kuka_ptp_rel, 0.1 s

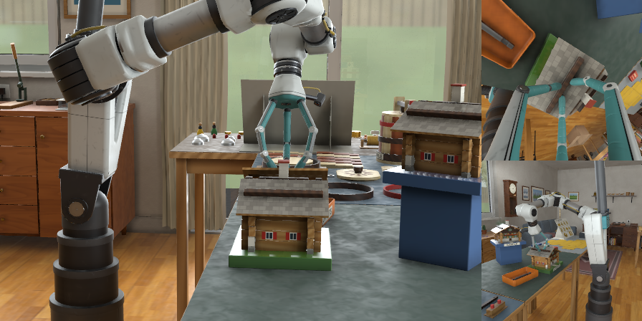R joints 121 16 -109 102 -74 100 -9, 440 -60 153, 0 -43 -90, -3 -90 43, 27, tips 0 -7 199, 23 14 199, -22 14 199. Torso joints 253. Base. Camera 432 -1606 425, -5 99 -16, 100 6 1

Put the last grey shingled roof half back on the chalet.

PTP_REL {A1 -0.05, A2 0.04, A3 -0.03, A4 0.07, A5 -0.07, A6 -0.03, A7 0.04}
GRIP(12.2)
